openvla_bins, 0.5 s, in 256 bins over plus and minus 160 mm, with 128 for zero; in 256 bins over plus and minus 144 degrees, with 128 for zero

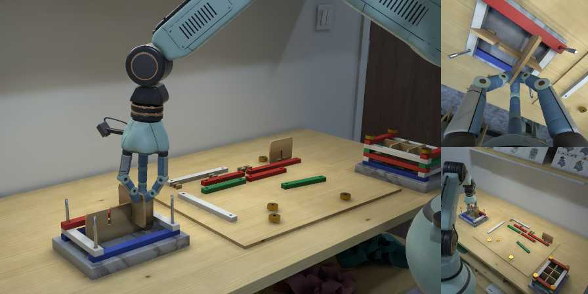R -151 91 1091, -9 96 26, 76 -10 65, 3, tips 0 -12 147, 6 5 147, -7 5 147. Base. Camera 514, 1 -96 -28

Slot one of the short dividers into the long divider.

129 131 129 128 128 128 0 128 128 128 128 128 128 128 128 128 128 128 128
